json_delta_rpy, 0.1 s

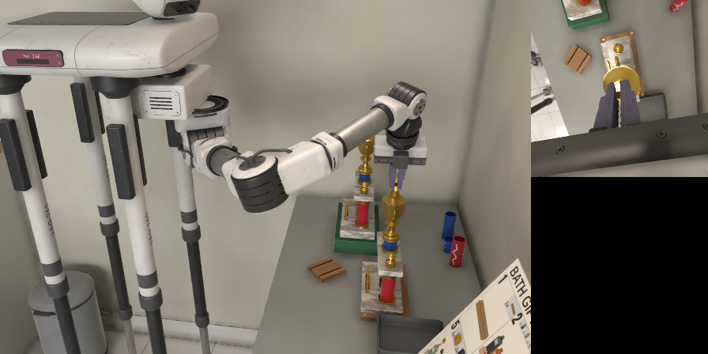R 705 -5 322, 0 25 -97, 100 2 0, 5. Base. Camera 625 -1096 856, -19 88 -44, 98 20 -3

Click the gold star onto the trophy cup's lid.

{"arm": {"grip": 0.14}}
